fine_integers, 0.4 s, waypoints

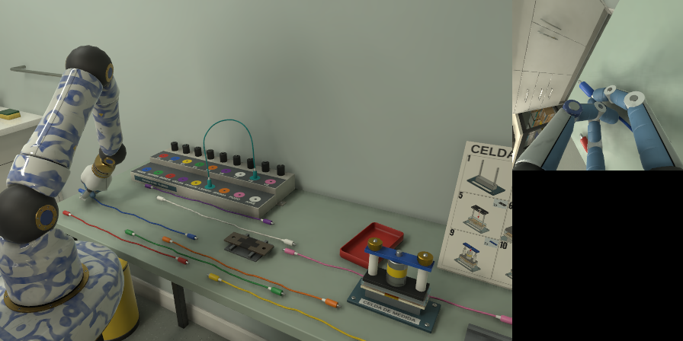R 425 388 24, 0 71 -71, 0 -71 -71, 9, tips 0 21 119, 7 -3 140, -8 -2 140. Base. Camera -261 -752 626, 75 52 -41, 55 -83 -5
42518,38847,2377,-23541,15,-44,882,0,2132,11880,733,-270,14038,-773,-242,14020,0,0,0

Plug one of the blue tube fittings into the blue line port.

44181,38557,9376,-26283,-3443,815,1104,0,2121,11868,-907,-384,13044,919,-359,13018,-6,5,3
